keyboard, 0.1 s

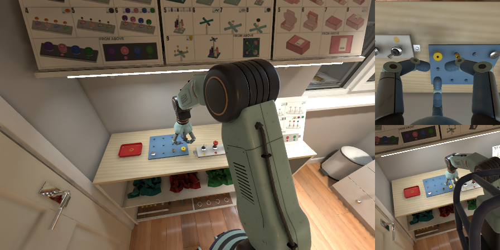R -22 564 490, 0 100 0, -93 0 37, 31, tips 0 -24 132, 21 12 133, -20 12 133. Base. Head -25 42. Camera 666, 0 67 74, 100 0 0

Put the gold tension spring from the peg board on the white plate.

> a17 f7 s1
